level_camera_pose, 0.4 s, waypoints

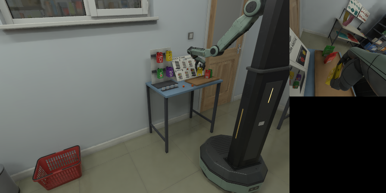R 629 489 1701, 0 100 8, 98 1 -20, 33, tips 19 20 149, 19 91 150, 8 52 80, -13 49 71. Base. Camera 622, -3 43 90, 100 8 0
R657622675500600508598501480033t500500500i500500500m500500500r500500500 B500500500

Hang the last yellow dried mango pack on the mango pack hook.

R647612673495600505596503529019t500511499i501489499m500501496r500501496
